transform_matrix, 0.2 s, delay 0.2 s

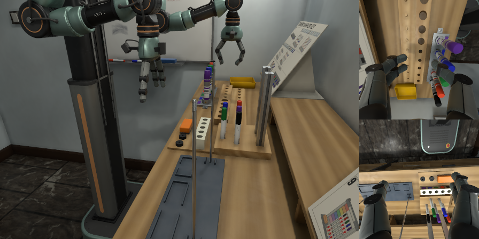R 243 -242 997, 0 0 -100, 0 100 0, 126, tips 0 -75 146, 12 74 147, -12 74 147. L 448 205 1003, -1 0 -100, -100 -1 1, 50, tips 0 34 145, 12 -33 146, -12 -32 146. Base. Camera 482 -884 1201, -22 89 -41, 97 23 -2
right matrix: -1.000 0.000 -0.002 0.243 0.000 1.000 -0.001 -0.242 0.002 -0.001 -1.000 0.997; gripper: 0.126; thumb: 0.000 -0.075 0.146; index: 0.012 0.074 0.147; middle: -0.012 0.074 0.147
left matrix: 0.006 -1.000 -0.010 0.448 -1.000 -0.006 0.001 0.205 -0.001 0.010 -1.000 1.003; gripper: 0.050; thumb: 0.000 0.034 0.145; index: 0.012 -0.033 0.146; middle: -0.012 -0.032 0.146
base: 0.000 0.000 0.000

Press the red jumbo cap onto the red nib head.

right matrix: -1.000 0.000 -0.002 0.243 0.000 1.000 -0.001 -0.241 0.002 -0.001 -1.000 0.997
left matrix: 0.006 -1.000 -0.006 0.454 -1.000 -0.006 0.000 0.196 0.000 0.006 -1.000 0.998; thumb: 0.000 0.035 0.145; middle: -0.012 -0.033 0.146
